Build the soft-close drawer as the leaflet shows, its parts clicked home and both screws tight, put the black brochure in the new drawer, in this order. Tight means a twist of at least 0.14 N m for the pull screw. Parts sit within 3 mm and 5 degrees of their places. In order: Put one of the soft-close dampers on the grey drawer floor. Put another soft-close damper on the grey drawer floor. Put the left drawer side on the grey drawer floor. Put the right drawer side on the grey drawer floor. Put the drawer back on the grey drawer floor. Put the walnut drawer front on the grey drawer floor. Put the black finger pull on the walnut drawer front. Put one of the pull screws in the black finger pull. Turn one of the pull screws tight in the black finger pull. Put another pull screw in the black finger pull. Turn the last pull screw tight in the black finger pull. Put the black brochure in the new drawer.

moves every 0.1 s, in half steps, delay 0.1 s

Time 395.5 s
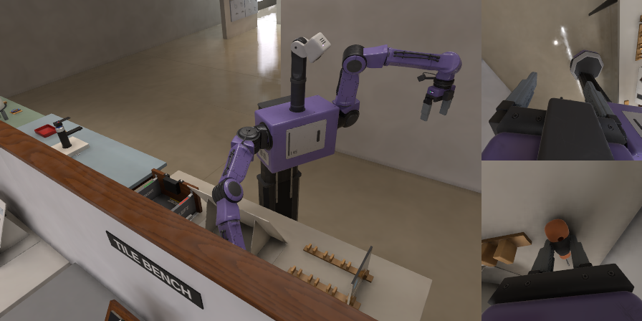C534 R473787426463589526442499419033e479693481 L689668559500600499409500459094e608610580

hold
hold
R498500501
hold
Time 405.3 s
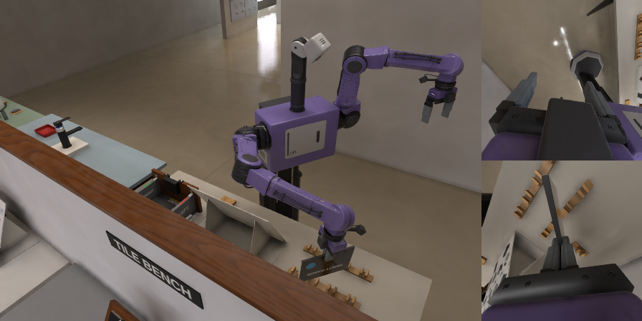C534 R559735441496599513526514404007e494667481 L688668551500600499406500465094e607610576

B500500448
R497498500 B500500441
L499500498 B500500434
R497498503500502500500 B500500428
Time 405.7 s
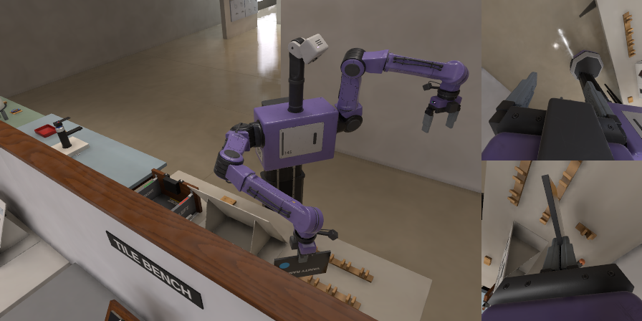C534 R534735441498599514510514401007e477666492 L679668528500600500402500481094e604610567

B500500423
B500500419
R497498500 B500500417
B500500415
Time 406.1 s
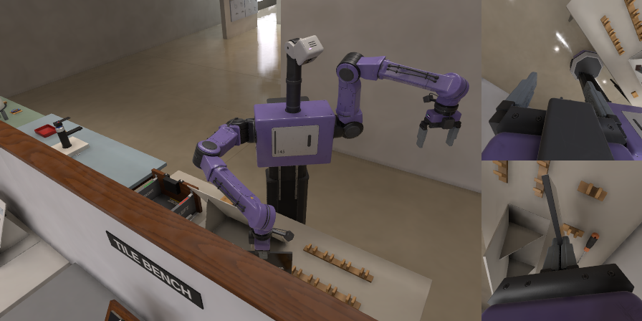C534 R500735448502599514486514402007e456666511 L661668499500600500400500504094e597610554

B500500415
B500500416
B500500418
B500500421
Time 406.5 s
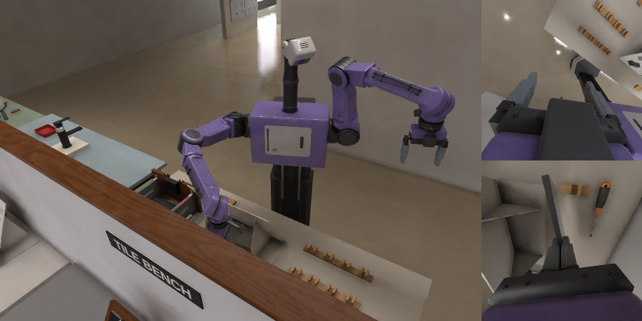C534 R467735464505599513463514408007e439666536 L635668475500600500404500528094e587610544

B500500426
R502498501 B500500432
B500500438
B500500445
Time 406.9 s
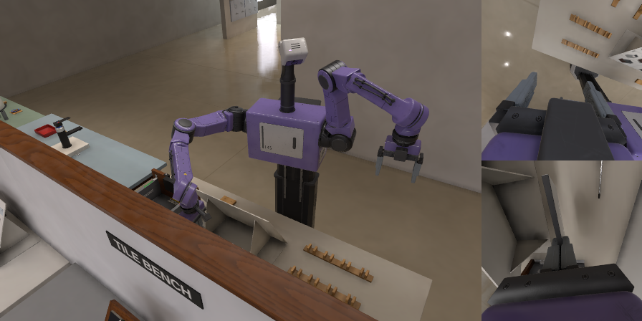C534 R443736483508599512445514417007e430666559 L610668460500600500412500547094e576610537

B500500454
R502498500 B500500463
R504498498 L504500500 B500500472
B500500482
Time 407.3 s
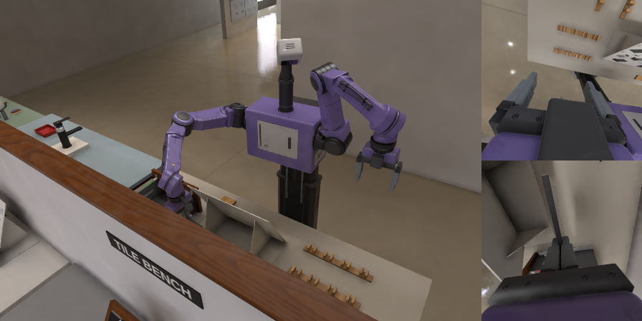C534 R431736496509599511436514424007e427666572 L595668454500600500417500556094e570610534

R504498496500498500500 L506500502 B500500492
hold
hold
hold
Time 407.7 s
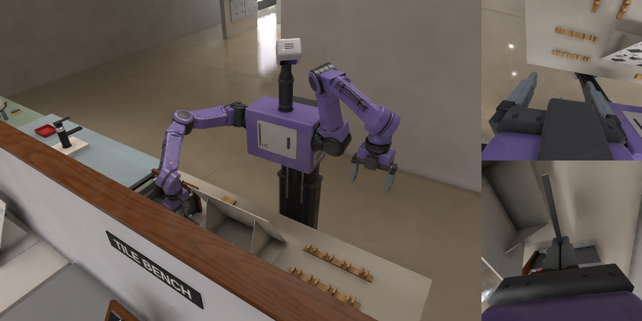C534 R430736497509599511436514425007e427667574 L593668453500600500418500558094e569610534

R500498502
hold
hold
hold
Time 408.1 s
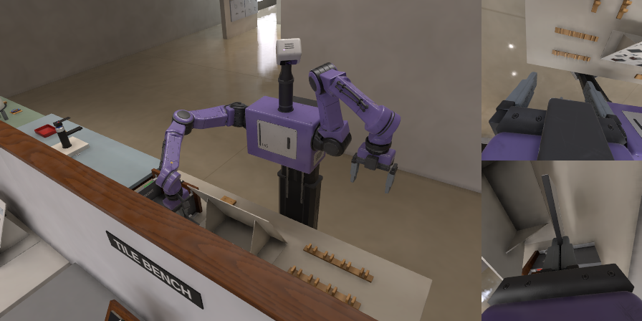C534 R430736497509599511436514425007e427667574 L593668453500600500418500558094e569610534

R490486516502512498500
R476472532504526496500
R455454556506544492500
R443444569508556490500
R437438577508564486500
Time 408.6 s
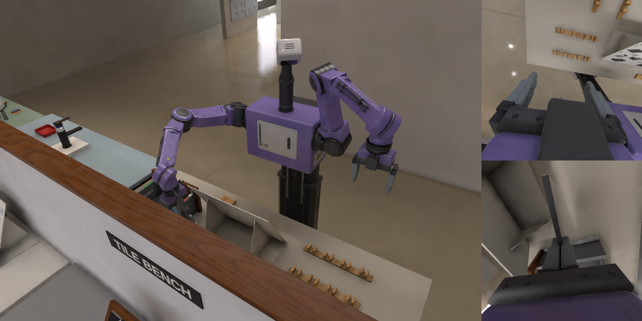C534 R425730503514598511424518438007e423664582 L593668453500600500418500558094e569610534

R435440579508566486500
R435452579508568484500
R433464579506568484500
R431480581504568484500
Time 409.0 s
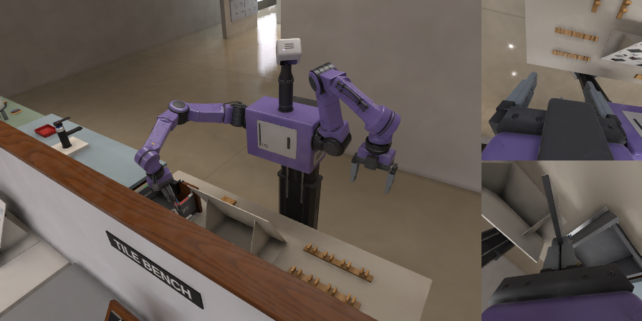C534 R414721517527596507407527474007e419663597 L593668453500600500418500558094e569610534

R429494581502568484500
R429510581500568484500
R429524579498568484500
R429534577496568484500
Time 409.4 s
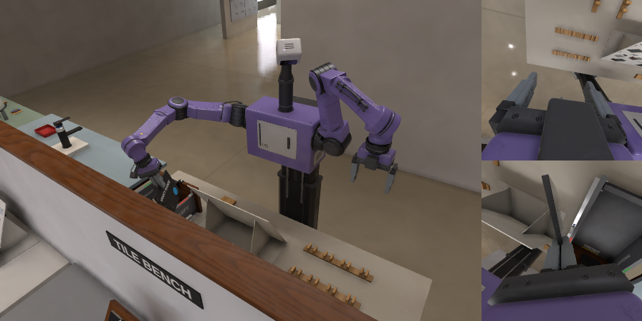C534 R401720532536593494408537515007e416667613 L593668453500600500418500558094e569610534

R431538573496564486500
R443534561496552490500
R458526546496538492500
R478514526498522496500
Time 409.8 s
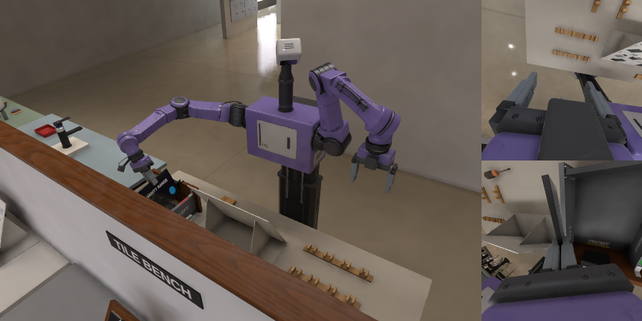C534 R389727544538589477423545546007e417673626 L593668453500600500418500558094e569610534

R490504510
hold
hold
hold
